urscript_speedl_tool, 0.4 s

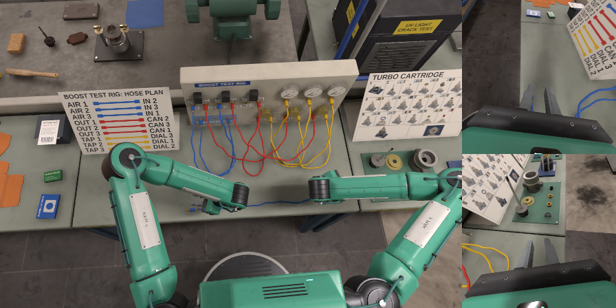R 437 1125 325, 70 66 25, 33 1 -94, 23. L -132 1126 272, -74 67 11, 16 1 99, 23. Base. Camera 1270, 0 93 37, 100 0 0

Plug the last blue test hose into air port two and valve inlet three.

speedl(in_tool([-0.093, 0.028, 0.120, -0.40, -0.01, 0.36]), a=5) # right
rq_move(201) # right
speedl(in_tool([-0.088, -0.032, 0.132, 0.41, 0.00, -0.36]), a=5) # left
rq_move(201) # left
set_base([0.000, 0.000, 0.000])
